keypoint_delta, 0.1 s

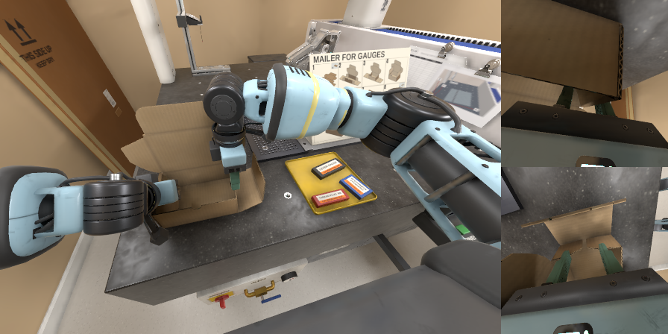R -45 335 292, -1 100 0, 24 0 -97, 53. L -230 370 271, -14 74 66, -97 2 -24, 34. Base. Head -14 46. Camera 399, 0 72 70, 100 0 0

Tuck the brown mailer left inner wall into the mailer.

R500509499500500504503499495 L496506498499496501490500499 B500500500 E499500
